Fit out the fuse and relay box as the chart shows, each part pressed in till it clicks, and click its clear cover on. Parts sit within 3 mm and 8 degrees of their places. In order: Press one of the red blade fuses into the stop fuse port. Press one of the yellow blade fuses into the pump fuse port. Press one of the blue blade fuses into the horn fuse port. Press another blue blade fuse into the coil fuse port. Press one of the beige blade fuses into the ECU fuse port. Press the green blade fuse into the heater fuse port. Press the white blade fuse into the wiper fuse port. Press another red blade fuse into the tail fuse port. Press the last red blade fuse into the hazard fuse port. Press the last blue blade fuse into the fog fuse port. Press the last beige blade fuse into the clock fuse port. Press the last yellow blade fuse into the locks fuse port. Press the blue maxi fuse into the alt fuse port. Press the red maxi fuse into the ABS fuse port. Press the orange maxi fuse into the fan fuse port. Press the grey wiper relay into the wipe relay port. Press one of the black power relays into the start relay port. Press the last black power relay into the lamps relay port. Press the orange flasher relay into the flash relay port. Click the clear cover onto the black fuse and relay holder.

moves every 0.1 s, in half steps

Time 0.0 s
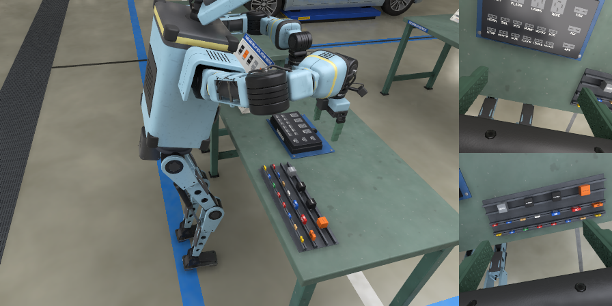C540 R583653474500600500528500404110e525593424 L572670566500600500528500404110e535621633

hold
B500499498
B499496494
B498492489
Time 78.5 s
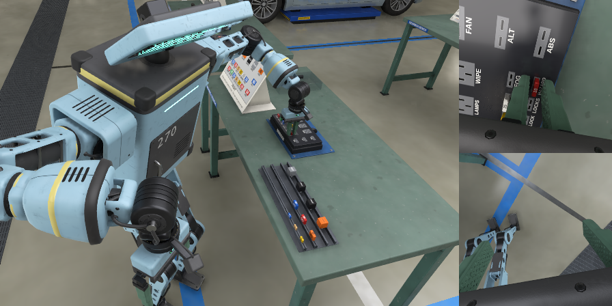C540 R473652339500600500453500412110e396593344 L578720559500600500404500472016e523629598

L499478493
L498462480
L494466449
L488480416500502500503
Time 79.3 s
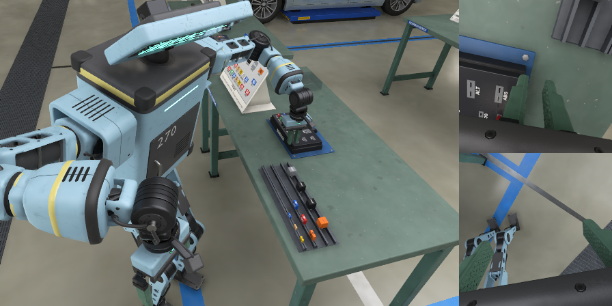C540 R473652339500600500453500412110e396592344 L575713530500600500404501472019e534632590

L484502390e558518439
L484502390
L484500390499502501500
L484500390
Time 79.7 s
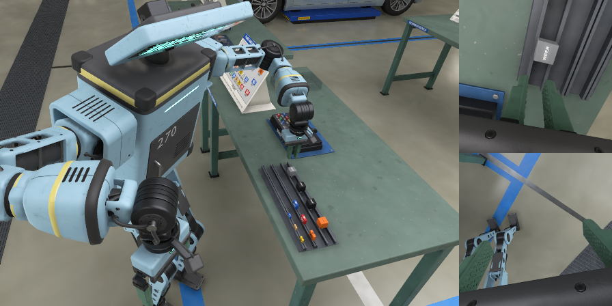C540 R473652339500600500453500412110e396593344 L571713506500600500404500473019e546636575

L487500390
L487500390e542514410
L485500392e535510405
L485502392e528512404
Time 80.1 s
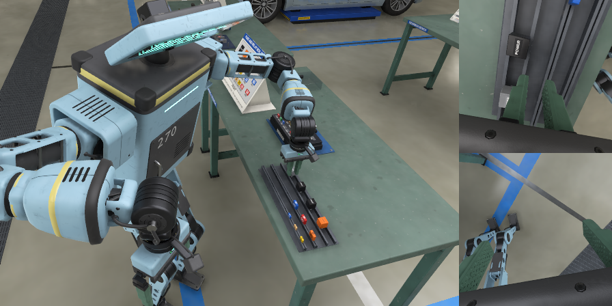C540 R473652339500600500453500412110e396593344 L568713481500600500404500473019e555640555

L485508392e523516401
L485512392500502500500
L486514393
L485518397
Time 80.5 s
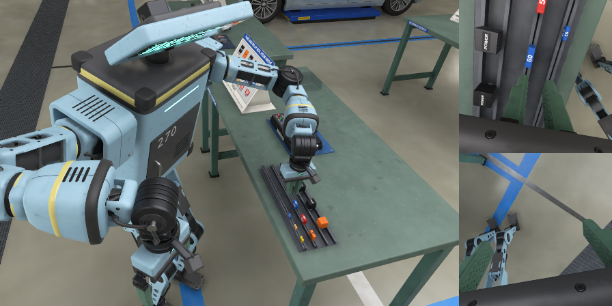C540 R473652339500600500453500412110e396593344 L564715457499600501403500474019e559644532

L487520417
L491514440
L497508470
L500502492
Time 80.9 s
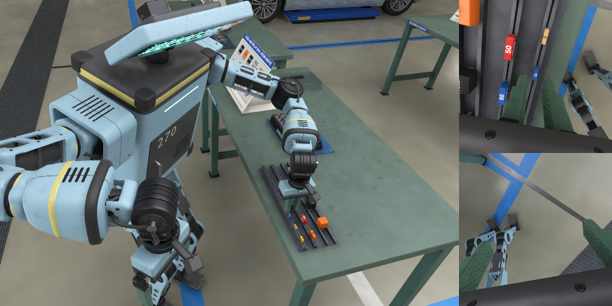C540 R473653339500600500453500412110e396593344 L562718444500600501403500474019e557647518

hold
hold
L500520500
L500538500e496512496
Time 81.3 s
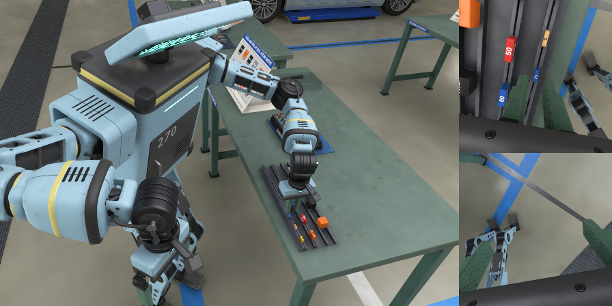C540 R473652339500600500453500412110e396593344 L562720444500600500403500474019e557648518

L499540501
L500532500
L500522500
L500510500
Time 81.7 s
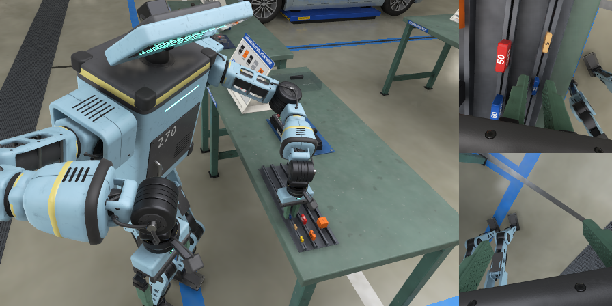C540 R473653339500600500453500412110e396593344 L562727444500600500403500474019e556651517

L500504500
L500502500
hold
L500500500500500500481
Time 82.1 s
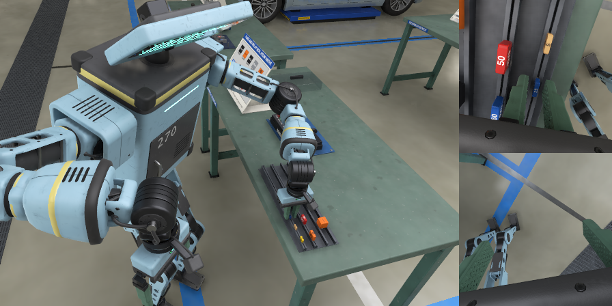C540 R473652339500600500453500412110e396593344 L562728444500600500403500474019e556651517

L500500500
hold
hold
L500496500
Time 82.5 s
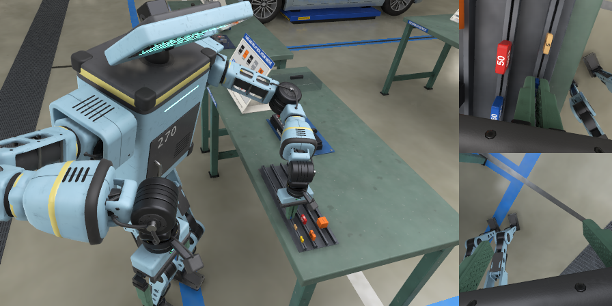C540 R473653339500600500453500412110e396593344 L562728444500600500403500474004e556651517

L500472500
L503446506
L507430531
L511432560
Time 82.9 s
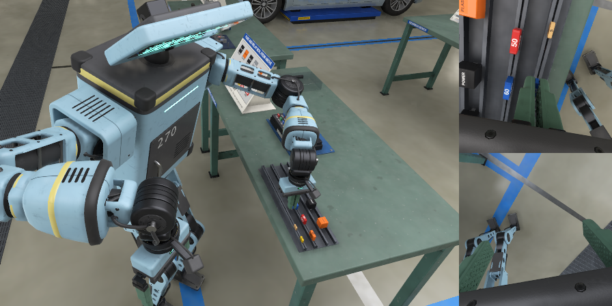C540 R473653339500600500453500412110e396593344 L563715448500600500403500474004e558646521

L517452584e510464585
L518480600e501474596
L519494607e491486600
L522498604500498500500e484488598
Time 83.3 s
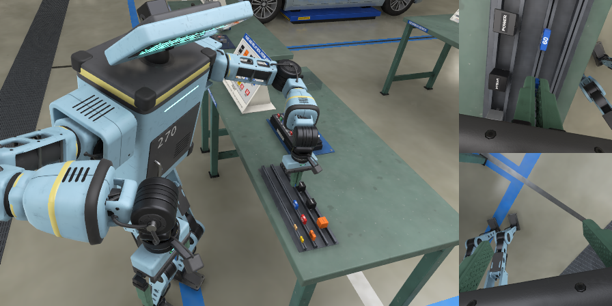C540 R473652339500600500453500412110e396593344 L568711470500600500403500474004e558641542

L521500606e479488595
L519500607e473486592
L521500606
L521500606
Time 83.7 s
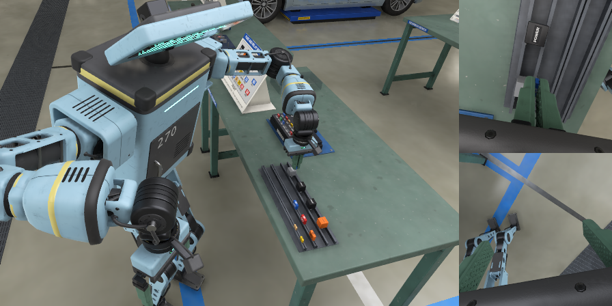C540 R473652339500600500453500412110e396593344 L572711494500600500404500473004e553638563

L521502609
L521502609
L522500607
L522500607
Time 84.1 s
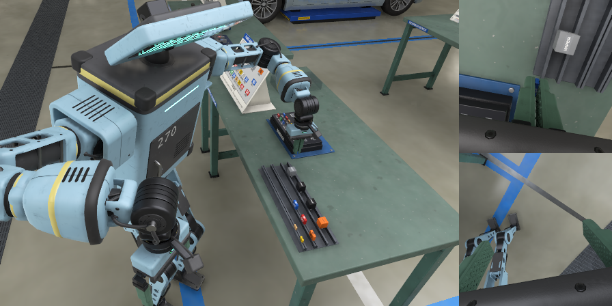C540 R473652339500600500453500412110e396593344 L577711518500600499404500473004e543635580

L521500606
L521500606503498500500
L521500606
L521502606500498500500
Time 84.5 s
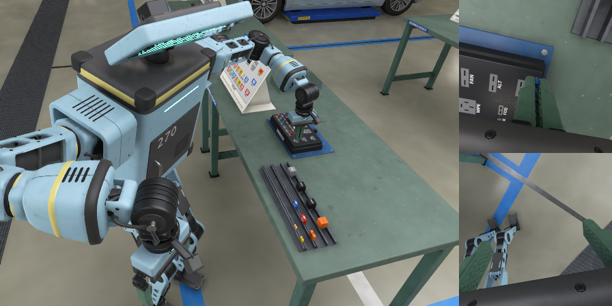C540 R473653339500600500453500412110e396593344 L582711541500600500404500473004e532631592

L521506606
L520512599
L514524571
L508532544
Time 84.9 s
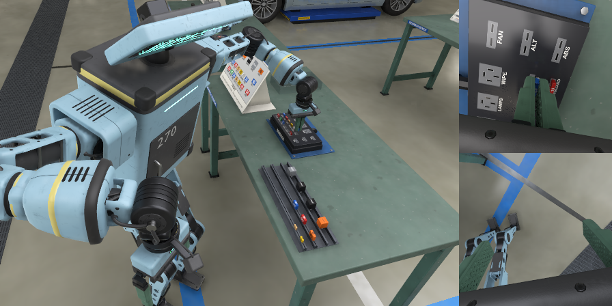C540 R473652339500600500453500412110e396593344 L585715559500600500404500472004e526630597

L505522520
L501508504
hold
hold
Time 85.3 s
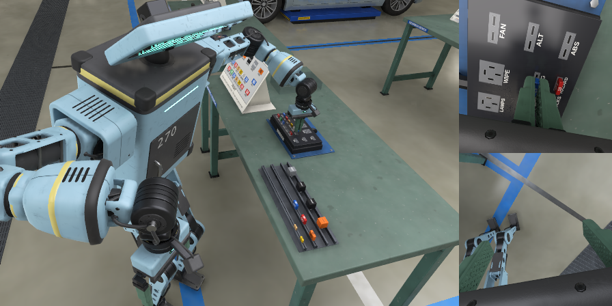C540 R473653339500600500453500412110e396593344 L586717561500600500404500472004e526630597

L500502500
L499506499
L500510497
L501510499
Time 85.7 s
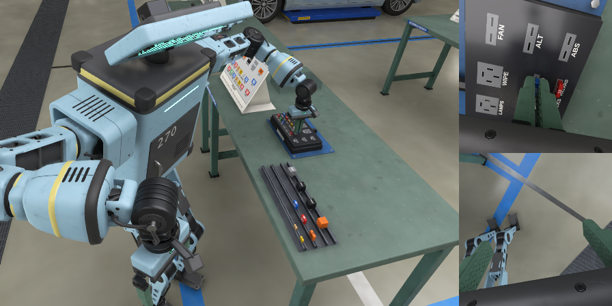C540 R473653339500600500453500412110e396593344 L586718561500600500404500472004e526630596

L500512500
L500516500
L499520501
L500526500
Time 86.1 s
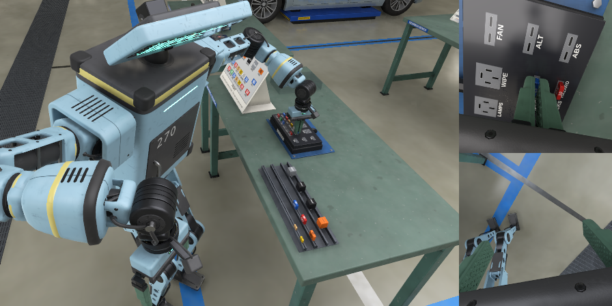C540 R472653339500600500453500412110e396593344 L586720561500600500404500472004e527631596

L500524500
hold
hold
L500508500
L500502500
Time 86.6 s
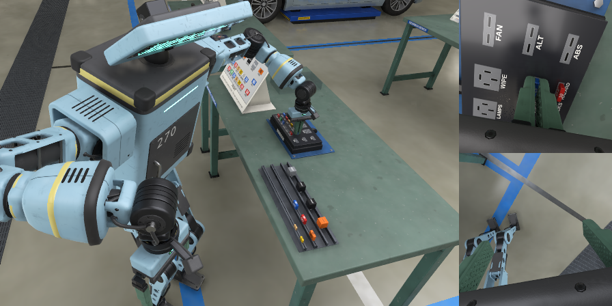C540 R473653339500600500453500412110e396593344 L586720561500600500404500472004e527631596

L500500500
L500500500500500500512
hold
hold
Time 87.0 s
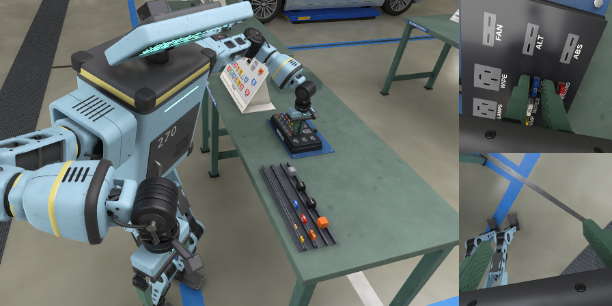C540 R473652339500600500453500412110e396593344 L586720561500600500404500472016e527631596

hold
L501496499
L500480494
L496464484
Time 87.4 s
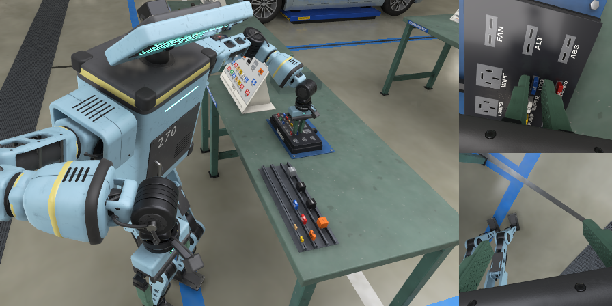C540 R473652339500600500453500412110e396593344 L586718560500600500404500472016e526630596

L494466454
L488480424500502500503
L487492406e534504475
L486496399
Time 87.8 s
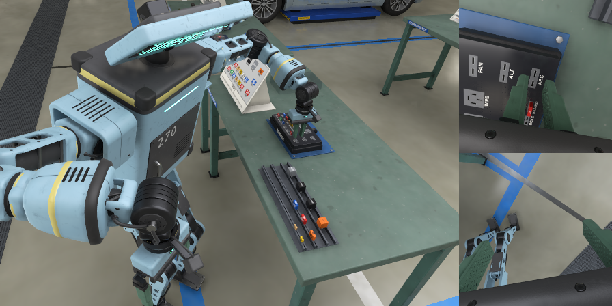C540 R473653339500600500453500412110e396593344 L583713543500600500404500473019e530631594

L486496396
L483502399
L483502399
L483500399
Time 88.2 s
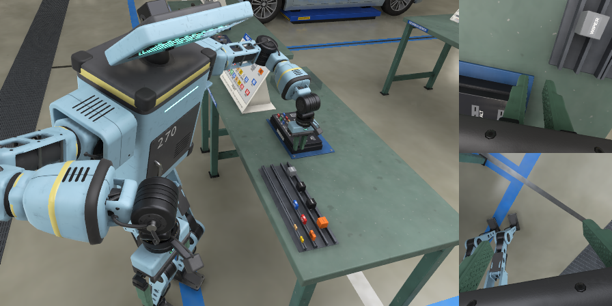C540 R473652339500600500453500412110e396593344 L579713520500600500404500473019e540634584

L483500396
L483500396
L485500397e543512428
L488500398e540510423
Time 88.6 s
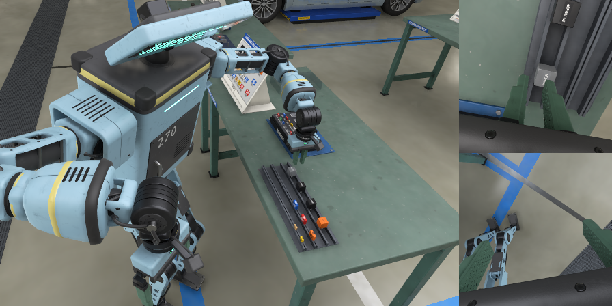C540 R473652339500600500453500412110e396593344 L576713497500600500404500473019e550637569

L485500397e538512420
L483502399e532514417
L485500397e527512413
L485498397e521510410
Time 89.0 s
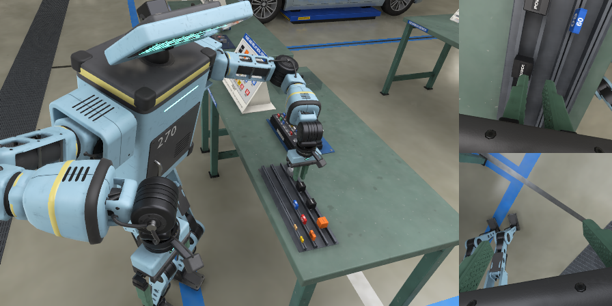C540 R473652339500600500453500412110e396593344 L572713475500600500404500473019e557640550

L485502397499502501500e517512409
L485504397e511512406
L485506397
L485510400
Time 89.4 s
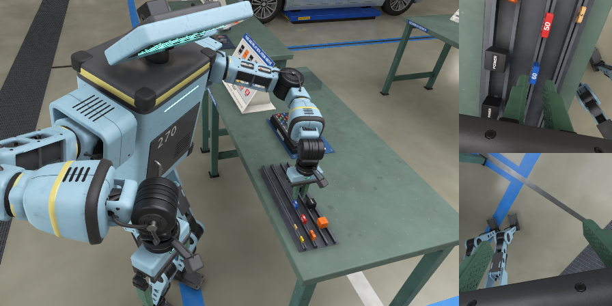C540 R473652339500600500453500412110e396593344 L569714452499600500404499474019e559643529

L485516400
L486520407
L488518424
L493514444
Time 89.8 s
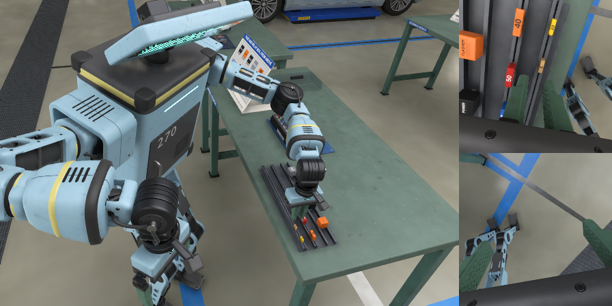C540 R473653339500600500453500412110e396593344 L566718433499600500404499474019e556647509

L497506473
L499502493
hold
hold
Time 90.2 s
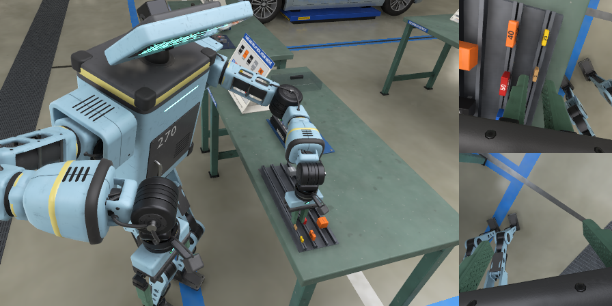C540 R473652339500600500453500412110e396593344 L565718431499600500404499474019e554647505

L500518500
L500536500e496510493
L500540500
L501532499
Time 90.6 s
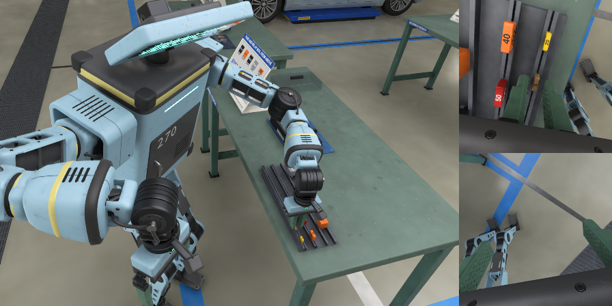C540 R473653339500600500453500412110e396593344 L566725431499600500404499473019e554649504

L500522500
L499512501
hold
hold
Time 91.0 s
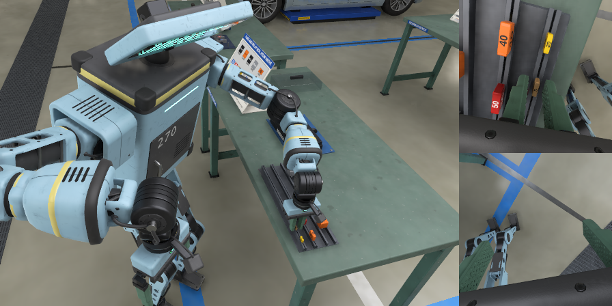C540 R473652339500600500453500412110e396593344 L565728431499600500404499474019e553651504

L500500500501502499481
hold
L500500500500500500500
hold
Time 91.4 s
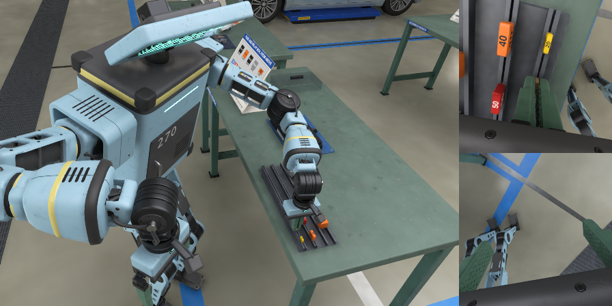C540 R473653339500600500453500412110e396593344 L565728431500600500403500474004e553651503

L500496500
L500472500
L501446504
L503432530
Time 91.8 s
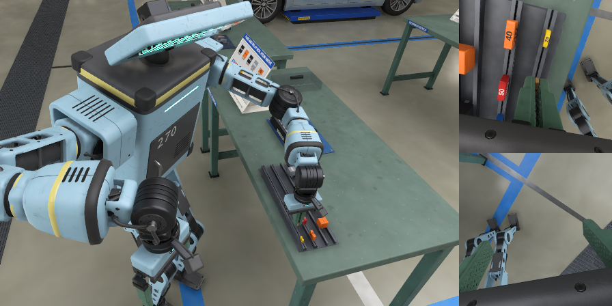C540 R473653339500600500453500412110e396593344 L566720432500600500403500474004e554648505

L503432560
L505452585
L507478602e517478601
L506494608e508484604
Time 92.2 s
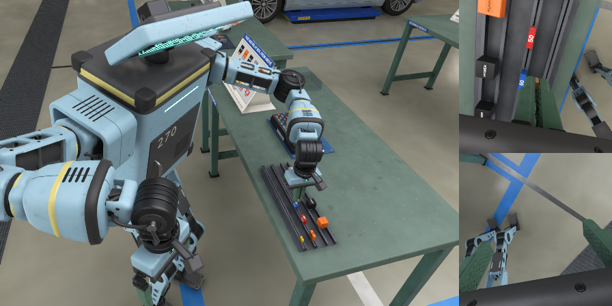C540 R473653339500600500453500412110e396593344 L567711452500600500403500474004e559642524

L506498608500498500500e498488605
L505500606e491490603
L506502608e484490601
L505502609501500501500e479490598
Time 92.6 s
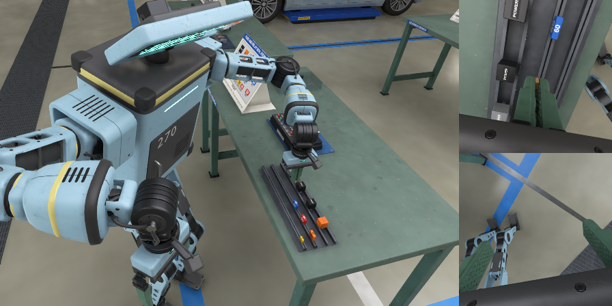C540 R473653339500600500453500412110e396593344 L568711476501600499404500473004e558640547

L506500608e472486596
L505502606
L505500606
L506500608
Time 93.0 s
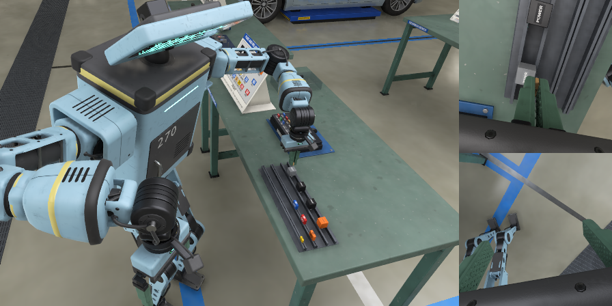C540 R473653339500600500453500412110e396593344 L570711500500600500404500473004e550637568

L506500608
L506502608
L506500608
L506500608501498501500
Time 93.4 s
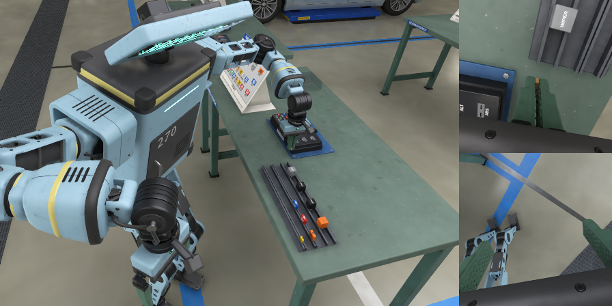C540 R473653339500600500453500412110e396593344 L571711523500600500404500473004e538633586

L506500608
L508500609
L506500608
L505500606
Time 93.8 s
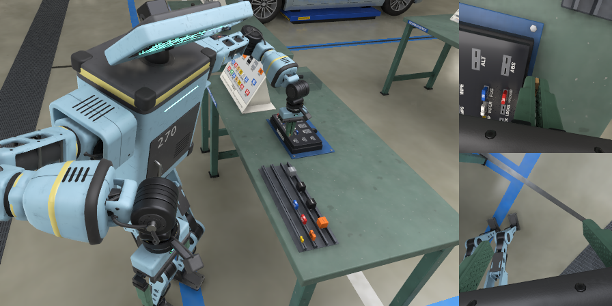C540 R473653339500600500453500412110e396593344 L573711547500600500404500473004e525629598

L506500608
L506506608501498499500
L507514599e461492522
L504526572
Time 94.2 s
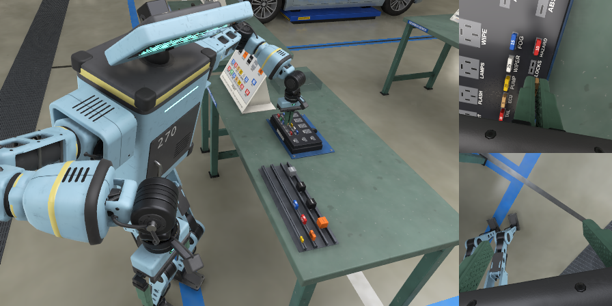C540 R473653339500600500453500412110e396593344 L574713570500600500404500472004e514625604

L502530541
L501520518
L501508504
hold
hold
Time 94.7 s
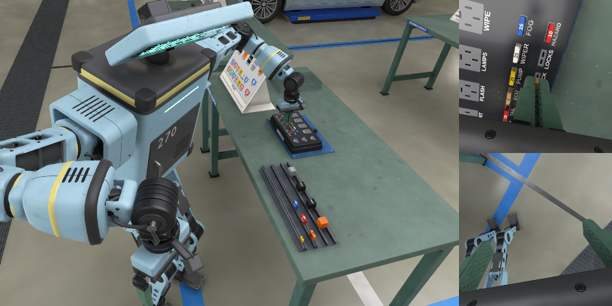C540 R473653339500600500453500412110e396593344 L574717573500600500404500472004e514626604

L499504499
L499508499500502500500
L500508500
L500508500
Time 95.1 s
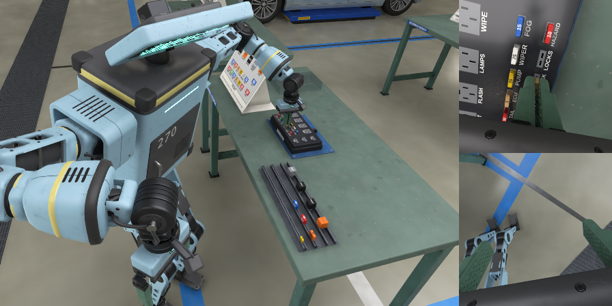C540 R473653339500600500453500412110e396593344 L574718573500600500404500473004e515626604

L500512500
L500516500
L500520500
L500526500
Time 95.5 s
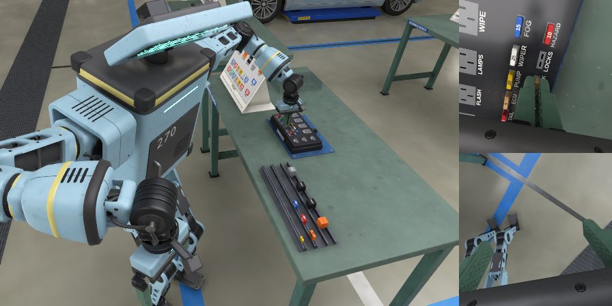C540 R472653339500600500453500412110e396593344 L574719573501600500404501472004e515626603

L500524500
hold
hold
L500508500
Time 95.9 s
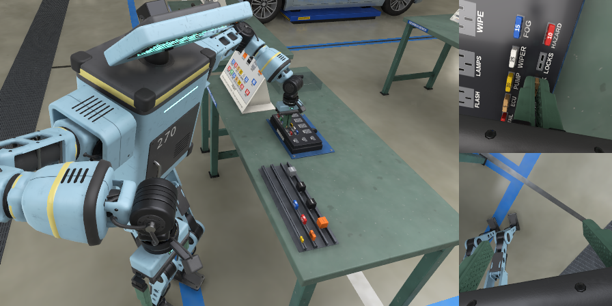C540 R473653339500600500453500412110e396593344 L574720573500600501404500472004e516626603

L500502500
L500500500
L501500499500500500512
hold
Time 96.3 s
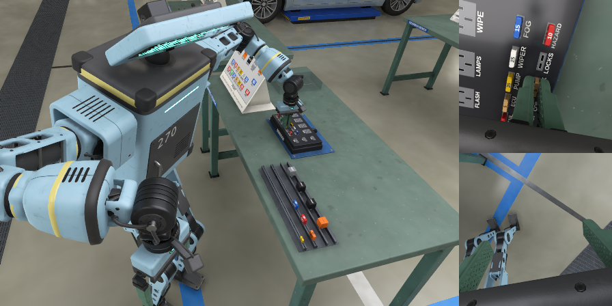C540 R473652339500600500453500412110e396593344 L574720573500600500404500473014e516626603

hold
hold
L500496500
L499480496
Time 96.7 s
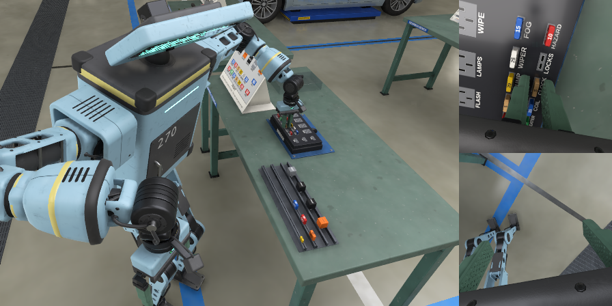C540 R473652339500600500453500412110e396593344 L574720573500600500404500473016e516626603

L499464484
L499466455
L498480423499500501503
L497490405
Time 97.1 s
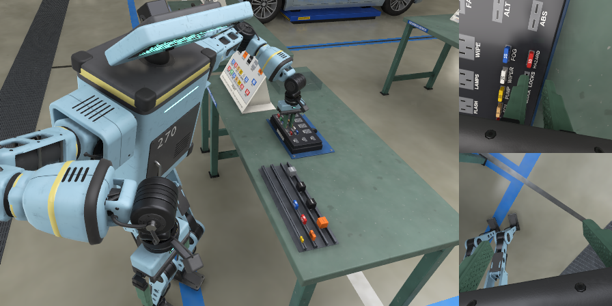C540 R473652339500600500453500412110e396593344 L574713561500600500404500472019e517626603

L498496397500500500500
L498500397
L496500395
L496500395e557514456
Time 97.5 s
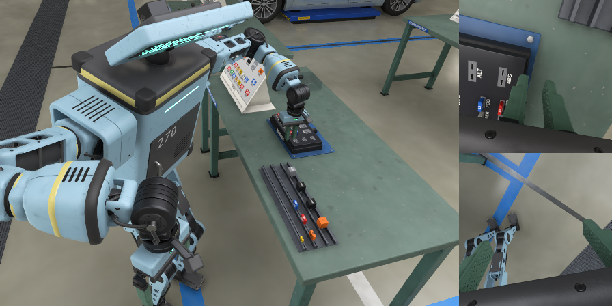C540 R473653339500600500453500412110e396593344 L573713538500600500404500473019e528630595

L496500398
L498500397
L495504396
L498500394
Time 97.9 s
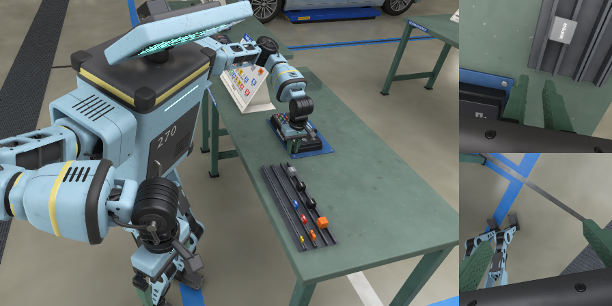C540 R473653339500600500453500412110e396592344 L572713514500600500404500472019e540634583

L498500397500502500500e553514430
L496500398e550512424
L498500397e545512419
L496498395e539512415
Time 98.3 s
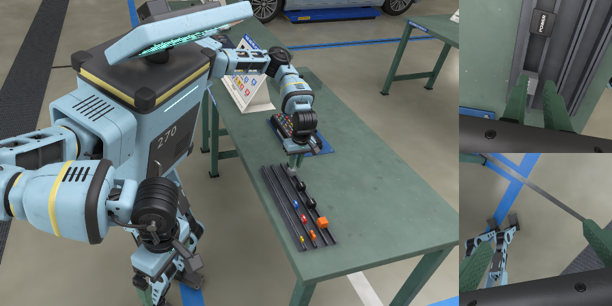C540 R473652339500600500453500412110e396593344 L571713491500600501404500473019e552638565

L496500395e534512412
L496502398e530514411
L498498397e524512408
L498500397e517510406
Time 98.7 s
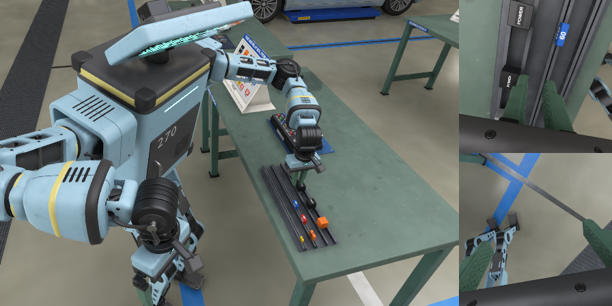C540 R473653339500600500453500412110e396593344 L571713468500600501404500473019e558641545

L499498395e510508404
L498502397e503510402
L495504396e497510402
L496506398499502499500e490510400
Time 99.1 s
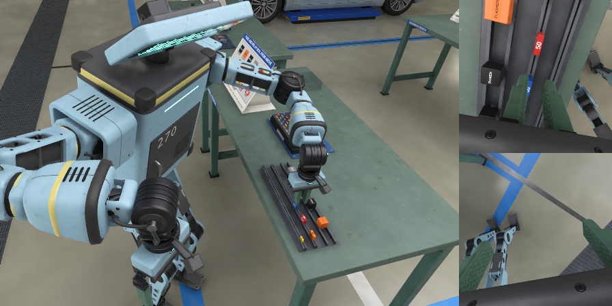C540 R473653339500600500453500412110e396593344 L570713448500600501404500473019e559643522

L497510399e482510400
L497516399e474512397
L497520405
L496518422
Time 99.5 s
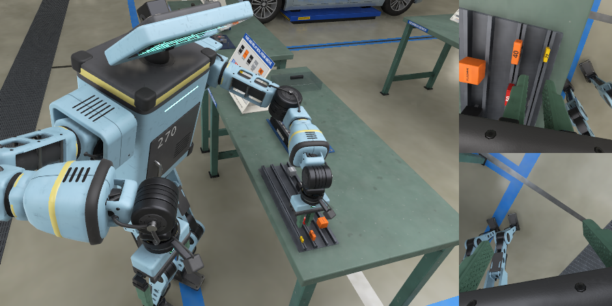C540 R473653339500600500453500412110e396593344 L569717424500600501403500474019e553645499

L498512445
L500508473
L502504493
hold
